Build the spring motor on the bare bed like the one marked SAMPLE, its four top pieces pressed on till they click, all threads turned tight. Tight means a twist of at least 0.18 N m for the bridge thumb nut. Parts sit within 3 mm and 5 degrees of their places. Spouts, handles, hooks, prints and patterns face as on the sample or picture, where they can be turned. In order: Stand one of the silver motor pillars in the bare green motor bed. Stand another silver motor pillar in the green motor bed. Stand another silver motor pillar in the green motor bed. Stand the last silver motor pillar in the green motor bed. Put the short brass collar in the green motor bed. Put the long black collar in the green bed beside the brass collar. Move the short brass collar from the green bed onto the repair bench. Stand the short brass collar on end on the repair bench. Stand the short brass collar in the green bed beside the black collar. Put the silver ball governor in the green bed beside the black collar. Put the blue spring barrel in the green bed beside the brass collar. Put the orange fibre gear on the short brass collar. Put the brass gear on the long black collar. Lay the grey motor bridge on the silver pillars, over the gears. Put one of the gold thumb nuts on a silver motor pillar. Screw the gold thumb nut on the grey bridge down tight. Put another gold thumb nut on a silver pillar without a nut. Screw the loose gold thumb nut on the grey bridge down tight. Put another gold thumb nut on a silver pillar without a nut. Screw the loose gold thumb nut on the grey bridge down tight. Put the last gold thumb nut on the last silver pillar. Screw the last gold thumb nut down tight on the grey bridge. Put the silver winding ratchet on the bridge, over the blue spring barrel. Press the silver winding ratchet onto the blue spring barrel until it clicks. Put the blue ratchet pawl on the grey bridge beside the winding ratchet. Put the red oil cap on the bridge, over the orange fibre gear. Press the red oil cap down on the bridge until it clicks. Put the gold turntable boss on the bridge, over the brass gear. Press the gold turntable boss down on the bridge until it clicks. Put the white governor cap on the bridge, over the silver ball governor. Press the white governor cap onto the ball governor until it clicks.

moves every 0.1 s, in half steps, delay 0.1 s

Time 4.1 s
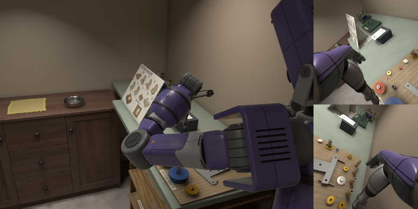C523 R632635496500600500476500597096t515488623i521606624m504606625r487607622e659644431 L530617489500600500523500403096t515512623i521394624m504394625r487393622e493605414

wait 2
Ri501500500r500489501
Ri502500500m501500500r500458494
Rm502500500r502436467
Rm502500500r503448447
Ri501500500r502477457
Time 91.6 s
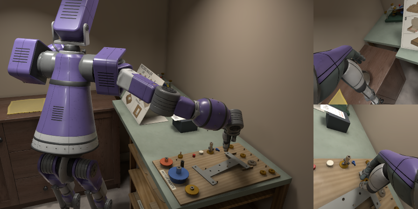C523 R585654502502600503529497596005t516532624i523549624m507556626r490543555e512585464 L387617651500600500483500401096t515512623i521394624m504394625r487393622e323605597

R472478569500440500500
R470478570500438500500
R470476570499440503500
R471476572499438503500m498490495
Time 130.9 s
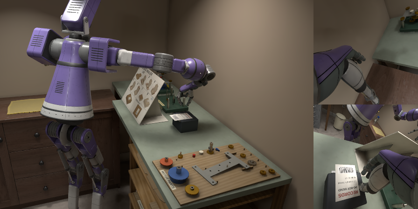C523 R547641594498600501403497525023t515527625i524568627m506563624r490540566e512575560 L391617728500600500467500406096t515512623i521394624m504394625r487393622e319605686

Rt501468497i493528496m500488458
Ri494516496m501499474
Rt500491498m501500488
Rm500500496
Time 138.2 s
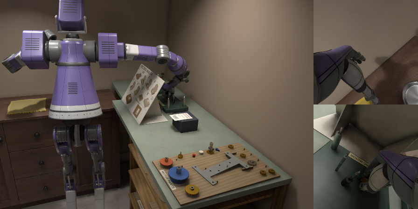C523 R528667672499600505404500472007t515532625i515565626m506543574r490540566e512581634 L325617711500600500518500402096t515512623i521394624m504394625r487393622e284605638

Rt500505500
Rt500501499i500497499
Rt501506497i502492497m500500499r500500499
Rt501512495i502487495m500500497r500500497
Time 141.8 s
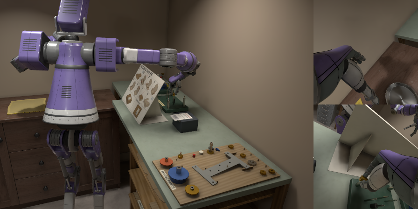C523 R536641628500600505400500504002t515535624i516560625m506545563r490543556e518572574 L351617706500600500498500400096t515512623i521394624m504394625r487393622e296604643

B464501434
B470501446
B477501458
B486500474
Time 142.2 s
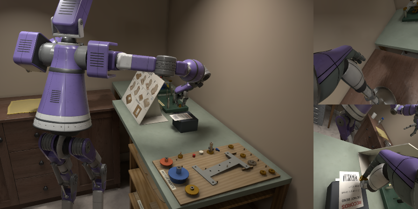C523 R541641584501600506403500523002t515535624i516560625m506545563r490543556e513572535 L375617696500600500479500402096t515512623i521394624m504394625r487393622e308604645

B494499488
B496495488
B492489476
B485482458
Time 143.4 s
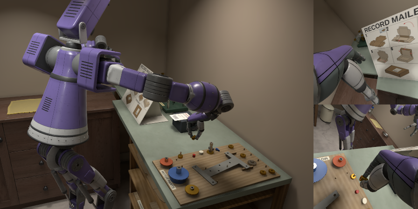C523 R548641495503600505420500559002t515535624i516560625m506545563r490543556e503572460 L440617663500600500442500418096t515512623i521394624m504394625r487393622e358604642

B493492479
hold
hold
hold
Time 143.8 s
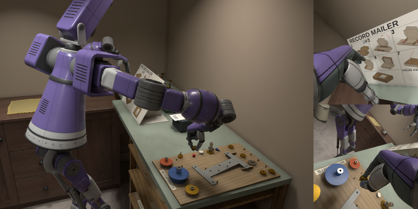C523 R546641478503600505424500565002t515535624i516560625m506545563r490543556e498572447 L450617654500600500436500423096t515512623i521394624m504394625r487393622e368604639

hold
hold
hold
hold
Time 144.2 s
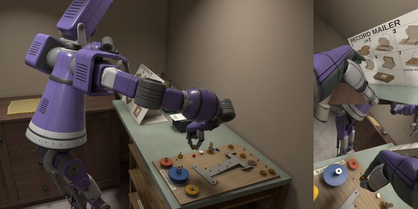C523 R546641479503600504424500565002t515535624i516560625m506545563r490543556e498572448 L450617655500600500436500423096t515512623i521394624m504394625r487393622e367604639

hold
hold
hold
R492506517500506500500
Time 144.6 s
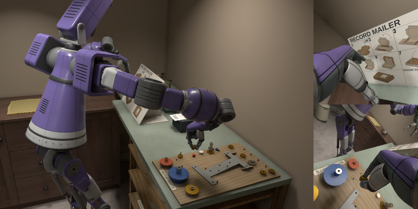C523 R546641479503600504424500565002t515535624i516560625m506545563r490543556e498572448 L450617655500600500436500423096t515512623i521394624m504394625r487393622e367605639

R484514538500514500500
R471524567500524500500
R462532591500532500500
R452540609500538500500
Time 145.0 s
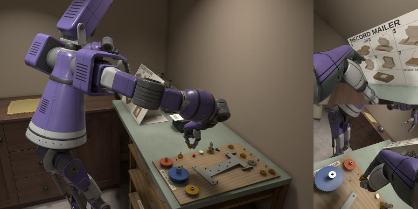C523 R543644486504600504430500572002t515535624i516560625m506545563r490543556e497572446 L450617655500600500436500423096t515512623i521394624m504394625r487393622e367605639

R448544621502542499500
R445544625502544499500
R448544621503542501500
R445546625503542501500
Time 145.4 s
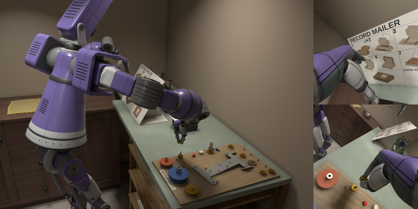C523 R534651506505600502450501586002t515535624i516560625m506545563r490543556e496571446 L450617655500600500436500423096t515512623i521394624m504394625r487393622e367604639

R450544617502542499500
R454540608502538499500
R461532590502532499500
R467532576502526499500
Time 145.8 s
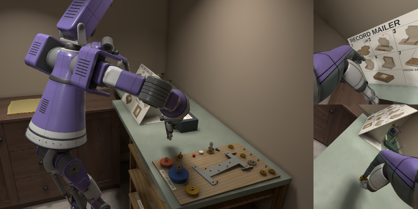C523 R522661533505600500480501598002t515535624i516560625m506545563r490543556e504573453 L450617655500600500436500423096t515512623i521394624m504394625r487393622e367604639

R474536558503520501500
R484540538503514501500
R493540519
R497534507
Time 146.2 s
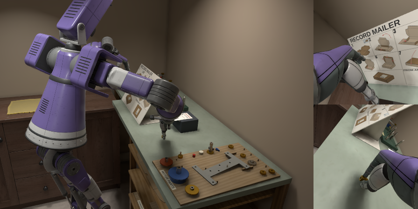C523 R517669545505600500495500600002t515535624i516560625m506545563r490543556e510579461 L450617655500600500436500423096t515512623i521394624m504394625r487393622e367604639

R500520500
hold
R500500500
hold
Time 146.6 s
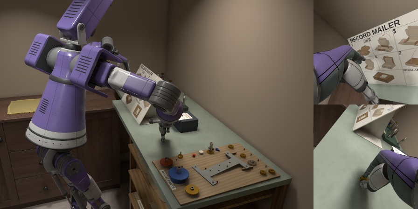C523 R516673546505600500495500600002t515535624i516560625m506545563r490543556e511581463 L450617655500600500436500423096t515512623i521394624m504394625r487393622e367604639

hold
hold
R500506500
R500510500
R500512500t503514495
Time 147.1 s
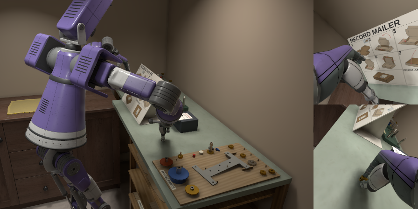C523 R516674546505600500495500600002t515535624i516560625m506545563r490543556e511581463 L450617655500600500436500423096t515512623i521394624m504394625r487393622e367605639

R500508500
R500500500
hold
hold
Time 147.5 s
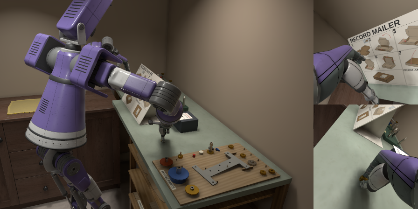C523 R516675546505600500495500600002t516535624i516559625m506545563r490543556e512582464 L450617655500600500436500423096t515512623i521394624m504394625r487393622e367604639

hold
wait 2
Ri502487496
Rt501507498i501494498
Rt500499500i500500499
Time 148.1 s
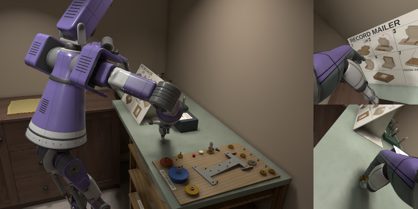C523 R516675546505600500495500600002t516535624i516559625m506545563r490543556e512582463 L450617655500600500436500423096t515512623i521394624m504394625r487393622e367605639

Ri500501500
Rt500498500i500501500
Rt500498500i500502500
Rt500497500i499503500
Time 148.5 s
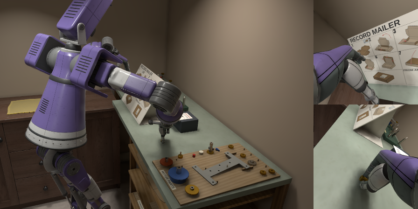C523 R516675546505600500495500600005t516533624i516561625m506545563r490543556e512582463 L450617655500600500436500423096t515512623i521394624m504394625r487393622e367605639

Rt499496500i499505500m500501503r500498504
Rm500500505r500497506
Rm500499504r500498508
Rm500498507
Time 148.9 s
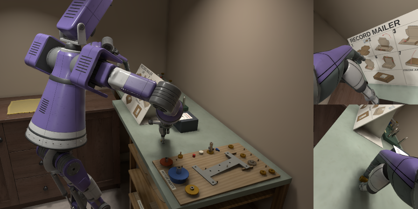C523 R516675546505600500495500600011t515529624i515566625m507545566r490541559e512582463 L450617655500600500436500423096t515512623i521394624m504394625r487393622e367605639

R499500498500500496500m500500504r500500504
R497500499501500490500i500499500m500501504
R497500499500500484500m500500502r500500502
R497500499501500478500m500500502
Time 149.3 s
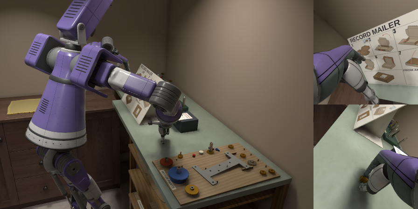C523 R516675546508600500495500600012t515528624i515567625m507544571r490540565e511582463 L450617655500600500436500423096t515512623i521394624m504394625r487393622e367605639

R496502500500500477500
R496502500501500476500m500500502
R496502500502500473500
R494502499503500470500
